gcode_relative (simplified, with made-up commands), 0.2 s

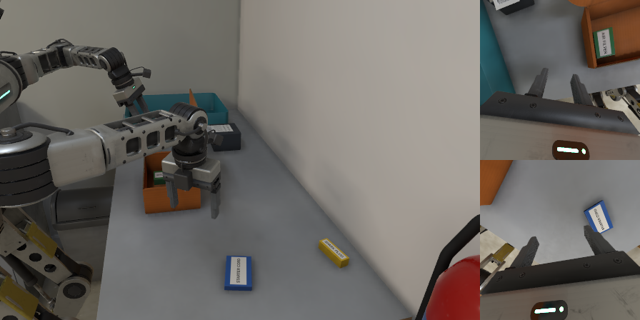R 511 -239 140, 5 11 -99, 82 -57 -2, 89. L 407 290 177, 38 2 -92, -43 -88 -20, 45. Base. Camera 439 -878 562, 24 87 -43, 97 -25 3

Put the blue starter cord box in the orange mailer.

T1 G91 G1 X31.2 Y-34.5 Z0.0 A0.0 B-0.6 C7.4 S89.0
